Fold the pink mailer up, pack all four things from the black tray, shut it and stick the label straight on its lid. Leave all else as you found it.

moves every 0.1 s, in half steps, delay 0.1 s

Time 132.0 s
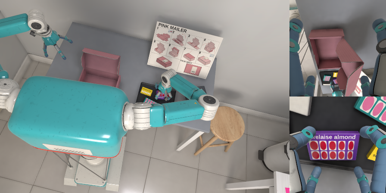C564 R557809400500600500431500572090t500448623i552500623m500552623r448500623e592726345 L407746430519598505447506584126t500572623i573500623m500427623r427500623e330711408

R499518498t500513500i488500500m500488500r512500500
Ri488500500m500488500
Rt500501500i488500500m500488500r503500500
Ri495500500m500494500r506500500
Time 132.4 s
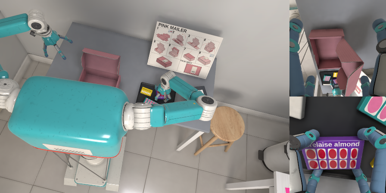C564 R557812400499600500431500572078t500455624i547500623m500546623r453500623e592727345 L407746430519598505447506584126t500572623i573500623m500427623r427500623e330711408

Rt500506499i489500499m500488499r513500499
Rt500511498i483500498m500483497r519500497
hold
Ri483500498m500483497
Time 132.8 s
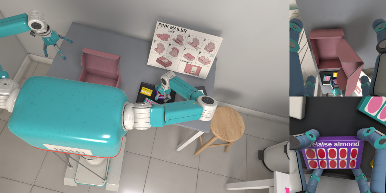C564 R557812400499600500431500572076t500455623i547500623m500544623r454500623e592727345 L407746430519598505447506584126t500572623i573500623m500427623r427500623e330711408

hold
hold
Ri483499498r516499498
hold
R502500499
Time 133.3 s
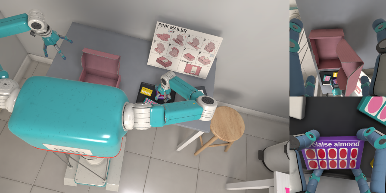C564 R557812400499600500431500572076t500455623i547500623m500544623r454500623e592727345 L407746430519598505447506584126t500572623i573500623m500427623r427500623e330711408

hold
hold
R502470499
R500438500t500510499i483499498r516499498
R484406502i483499498r516499498
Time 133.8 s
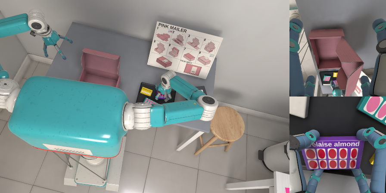C564 R557808400499600500431500572076t500455623i546500623m500544623r454500623e592726345 L407746430519598505447506584126t500572623i573500623m500427623r427500623e330711408

R468392504500498500500i483499498r516499498
R446412505500480500500i483498498r516498498
R429442508500460500500i483498498r516498498
R411468511500442500500i483498498r516498498e481518562
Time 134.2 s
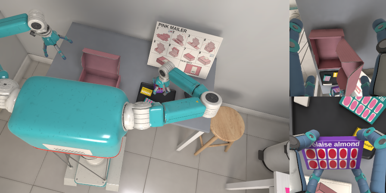C564 R548789401500600500423500564076t500455623i546500623m500544623r454500623e593717346 L407746430519598505447506584126t500572623i573500623m500427623r427500623e330711408

R401486511499432498500i483498498r516498498
R396492508500426500500i483498498r516498498
R396494501500426500500i483498498r516498498
R391494484500428500500i483498498r516498498
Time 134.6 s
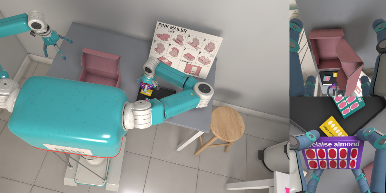C564 R527786403500600500402500517076t500455623i546500623m500544623r454500623e588723360 L407746430519598505447506584126t500572623i573500623m500427623r427500623e330711408

R388494467500428500500i483498498r516498498
R387492459500426500500i483498498r516498498
R385492463500430500500i483497498r516497498
R383496480500450500500i483497498r516497498
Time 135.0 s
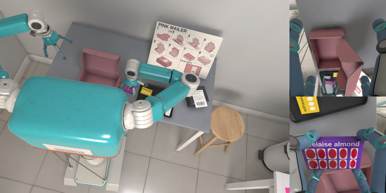C564 R500785396500600500410500457076t500455623i546500623m500544623r454500623e571733382 L407746430519598505447506584126t500572623i573500623m500427623r427500623e330711408

R382500499500472500500i483497498r516497498
R381502511500488500500i483497498r516497498
R386502525i483497498r516497498
R416504548i483497498r516497498
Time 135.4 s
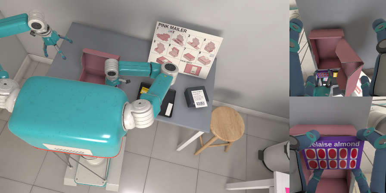C564 R474786398500600500416500445076t500455623i546500623m500544623r454500623e546738397 L407746430519598505447506584126t500572623i573500623m500427623r427500623e330711408

R451510564i483497498r516497498
R480528560i483497498r516497498
R492548543i483497498r516497498
R498564521i483497498r516497498
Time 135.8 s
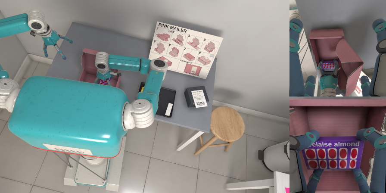C564 R467791409500600500416500445076t500455623i546500623m500544623r454500623e539738400 L407746430519598505447506584126t500572623i573500623m500427623r427500623e330711408

R501572504i483497498r516497498
R502570499i483497498r516497498
R502562499i483497498r516497498
R500546497i483497498m500484497r516496498
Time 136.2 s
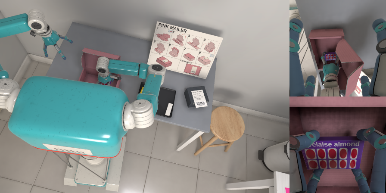C564 R467807411500600500416500445076t500455623i546500623m500544623r454500623e538745397 L407746430519598505447506584126t500572623i573500623m500427623r427500623e330711408

R500528497i483496498r516496498
R502512499i483496498r516496498
R500502500i483496498r516496498
Ri483496498r516496498
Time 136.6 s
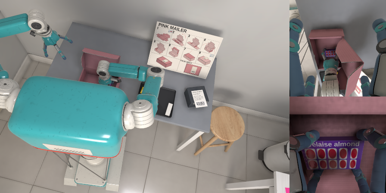C564 R467813411500600500416500446076t500455623i546500623m500544623r454500623e537749395 L407746430519598505447506584126t500572623i573500623m500427623r427500623e330711408

Ri483496498r516496498
Rt500508500i487497499m500488499r512497499
Rt500503500i496499500m500496500r504499500
Rt500499500i501500500m500501500r499500500
Rt500498500i502500500m500502500r498500500
Rt500497500i503500500m500503500r497500500
Rt500496500i504500500m500504500r496500500
Rt500493500i507500500m500507500r494500500
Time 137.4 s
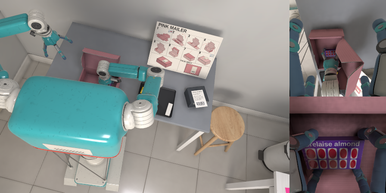C564 R467813411500600500416500446082t500452623i549500623m500547623r452500623e537749395 L407746430519598505447506584126t500572623i573500623m500427623r427500623e330711408

Rt500495500i505500500r496500500
Ri502500500m500504500
Rm500501500
Rt500501500i499500500
R500496500
